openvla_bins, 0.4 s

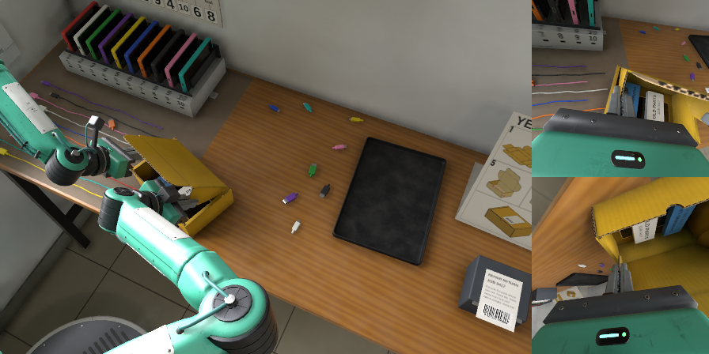R -176 57 1052, 53 -4 85, -61 -71 35, 2. L -307 -63 1127, 58 -18 80, 75 51 -42, 2. Base. Camera 1044, -4 -51 -86

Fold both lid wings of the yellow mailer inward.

127 136 133 134 141 110 1 125 134 135 150 141 130 37 128 128 128
